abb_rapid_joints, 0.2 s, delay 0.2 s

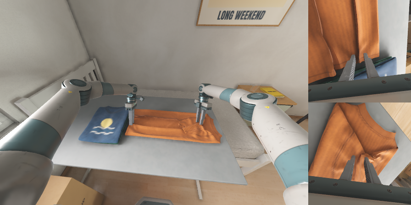R joints 83 22 -111 43 112 -93 -94, 680 -293 33, -42 0 -91, -84 -38 39, 30. L joints 87 23 -117 61 117 -86 -59, 627 228 29, -46 0 -89, -89 1 46, 27. Torso joints 669. Base. Camera 142 8 663, 76 7 -65, 9 -100 0
T_ROB_R: MoveAbsJ [83.1,22.0,-111.3,43.1,111.9,-92.5,-94.1], vmax, fine, tool0;
T_ROB_R: g_MoveTo 29.6;
T_ROB_L: MoveAbsJ [86.6,23.1,-117.1,61.1,117.1,-86.2,-58.5], vmax, fine, tool0;
T_ROB_L: g_MoveTo 27.2;
Set_torso [669.4];
Set_base [0.0,0.0,0.0];

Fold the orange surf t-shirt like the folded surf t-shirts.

T_ROB_R: MoveAbsJ [86.2,22.7,-110.8,45.5,111.6,-92.9,-90.3], vmax, fine, tool0;
T_ROB_R: g_MoveTo 41.4;
T_ROB_L: MoveAbsJ [89.5,24.1,-116.2,63.1,116.3,-86.7,-57.0], vmax, fine, tool0;
T_ROB_L: g_MoveTo 36.2;
